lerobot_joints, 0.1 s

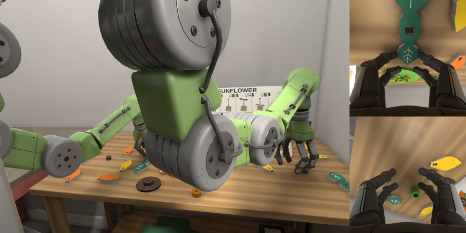R joints 23 12 53 45 125 141 60, 542 -395 59, 0 0 -100, 74 67 0, 46, tips 18 -31 147, 18 31 147, -18 31 147, -18 -31 146. L joints -10 -15 59 65 24 -102 -43, 580 146 24, 42 6 -90, -12 99 1, 42, tips 18 29 146, 18 -29 146, -18 -21 145, -18 21 145. Torso joints 601. Base. Camera -149 -307 402, 88 40 -26, 39 -92 -7
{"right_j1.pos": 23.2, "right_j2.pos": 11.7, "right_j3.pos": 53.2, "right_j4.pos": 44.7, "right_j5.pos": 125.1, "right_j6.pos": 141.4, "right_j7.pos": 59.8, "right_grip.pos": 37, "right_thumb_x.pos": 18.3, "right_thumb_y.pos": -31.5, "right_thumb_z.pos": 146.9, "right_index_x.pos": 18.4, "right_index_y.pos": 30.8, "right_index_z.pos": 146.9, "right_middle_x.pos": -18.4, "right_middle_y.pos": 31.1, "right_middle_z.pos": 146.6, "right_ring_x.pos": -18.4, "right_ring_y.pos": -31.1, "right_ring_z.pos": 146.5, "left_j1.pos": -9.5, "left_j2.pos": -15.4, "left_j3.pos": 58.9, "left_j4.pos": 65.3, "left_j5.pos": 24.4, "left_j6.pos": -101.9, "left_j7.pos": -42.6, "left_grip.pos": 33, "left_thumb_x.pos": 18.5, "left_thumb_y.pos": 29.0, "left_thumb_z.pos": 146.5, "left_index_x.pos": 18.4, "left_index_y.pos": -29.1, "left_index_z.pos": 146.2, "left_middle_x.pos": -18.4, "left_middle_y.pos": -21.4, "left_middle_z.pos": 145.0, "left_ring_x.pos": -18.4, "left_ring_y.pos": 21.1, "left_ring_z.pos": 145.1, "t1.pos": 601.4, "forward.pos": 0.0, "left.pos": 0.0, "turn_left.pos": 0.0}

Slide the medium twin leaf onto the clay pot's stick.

{"right_j1.pos": 22.6, "right_j2.pos": 18.4, "right_j3.pos": 51.1, "right_j4.pos": 39.1, "right_j5.pos": 126.2, "right_j6.pos": 139.9, "right_j7.pos": 52.5, "right_grip.pos": 43, "right_thumb_x.pos": 18.2, "right_thumb_y.pos": -34.8, "right_thumb_z.pos": 146.9, "right_index_x.pos": 18.4, "right_index_y.pos": 35.1, "right_index_z.pos": 146.9, "right_middle_x.pos": -18.4, "right_middle_y.pos": 35.3, "right_middle_z.pos": 146.5, "right_ring_x.pos": -18.4, "right_ring_y.pos": -35.3, "right_ring_z.pos": 146.5, "left_j1.pos": -9.5, "left_j2.pos": -15.3, "left_j3.pos": 58.8, "left_j4.pos": 65.3, "left_j5.pos": 24.4, "left_j6.pos": -101.9, "left_j7.pos": -42.6, "left_grip.pos": 34, "left_thumb_x.pos": 18.5, "left_thumb_y.pos": 30.0, "left_thumb_z.pos": 146.5, "left_index_x.pos": 18.4, "left_index_y.pos": -30.1, "left_index_z.pos": 146.2, "left_middle_x.pos": -18.4, "left_middle_y.pos": -21.8, "left_middle_z.pos": 145.1, "left_ring_x.pos": -18.4, "left_ring_y.pos": 21.5, "left_ring_z.pos": 145.2, "t1.pos": 601.4, "forward.pos": 0.1, "left.pos": 0.1, "turn_left.pos": 0.0}
